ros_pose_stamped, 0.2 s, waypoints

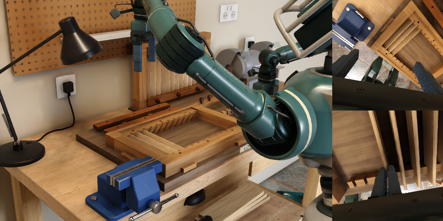R 361 -232 77, 0 0 -100, 0 -100 0, 5. L 420 318 347, 0 0 -100, 50 -87 0, 110. Base. Camera -411 1038 621, 67 -65 -36, -69 -72 2
right_pose: {position: {x: 0.3613, y: -0.2322, z: 0.0775}, orientation: {x: 1.000, y: 0.001, z: 0.002, w: 0.000}}
right_gripper: {position: 0.0048}
left_pose: {position: {x: 0.4202, y: 0.3176, z: 0.3468}, orientation: {x: -0.966, y: -0.258, z: -0.002, w: 0.001}}
left_gripper: {position: 0.1100}
base: {forward: 0.0000, left: 0.0000, turn_left: 0.000}

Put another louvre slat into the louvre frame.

right_pose: {position: {x: 0.3631, y: -0.2144, z: 0.1282}, orientation: {x: 1.000, y: 0.001, z: 0.002, w: 0.000}}
right_gripper: {position: 0.0000}
left_pose: {position: {x: 0.4202, y: 0.3176, z: 0.3468}, orientation: {x: -0.967, y: -0.256, z: 0.001, w: -0.001}}
base: {forward: 0.0002, left: 0.0006, turn_left: 0.000}
